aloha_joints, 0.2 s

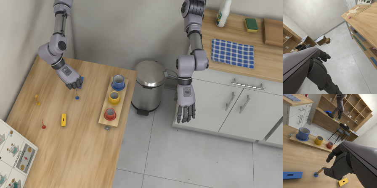R joints -4 37 77 80 -59 -73, 381 -425 112, 2 9 -100, 66 75 8, 8, tips 15 30 125, 22 62 125, 5 44 74, -11 40 66, -27 38 60. L joints 27 -13 63 164 54 -172, 621 29 202, 0 0 -100, -100 0 0, 96, tips 15 12 123, 26 -105 124, 5 -106 125, -16 -106 122, -40 -102 103. Torso joints 714. Base. Camera 1383 -379 1452, -56 16 -81, 15 98 10
[0.463, -0.232, 1.102, 2.855, 0.935, -3.010, 1.00, 0.015, 0.012, 0.123, 0.026, -0.105, 0.124, 0.005, -0.106, 0.125, -0.016, -0.106, 0.122, -0.040, -0.102, 0.103, -0.078, 0.640, 1.350, 1.396, -1.032, -1.268, 0.08, 0.015, 0.030, 0.125, 0.022, 0.062, 0.125, 0.005, 0.044, 0.074, -0.011, 0.040, 0.066, -0.027, 0.038, 0.060, 0.714, 0.000, 0.000, 0.000]

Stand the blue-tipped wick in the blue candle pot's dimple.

[0.463, -0.231, 1.102, 2.856, 0.935, -3.010, 1.00, 0.015, 0.012, 0.123, 0.026, -0.105, 0.124, 0.005, -0.106, 0.125, -0.016, -0.106, 0.122, -0.040, -0.102, 0.103, -0.057, 0.620, 1.317, 1.384, -1.040, -1.284, 0.07, 0.015, 0.031, 0.125, 0.022, 0.062, 0.125, 0.005, 0.044, 0.074, -0.011, 0.040, 0.066, -0.027, 0.037, 0.060, 0.714, 0.000, 0.000, 0.000]
